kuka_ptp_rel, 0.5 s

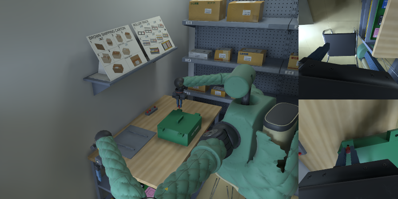R joints 85 59 -85 112 87 -91 131, 718 -309 152, 0 0 -100, -98 -21 0, 14. L joints 59 104 -57 126 97 -88 24, 474 606 223, 0 0 -100, 0 -100 0, 110. Torso joints 630. Base. Camera -370 1120 1103, 64 -63 -44, -72 -69 -5

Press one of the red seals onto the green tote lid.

R: PTP_REL {A1 -0.61, A2 -0.01, A3 -0.15, A4 -0.08, A5 -0.54, A6 0.51, A7 -0.07}
R: GRIP(7.2)
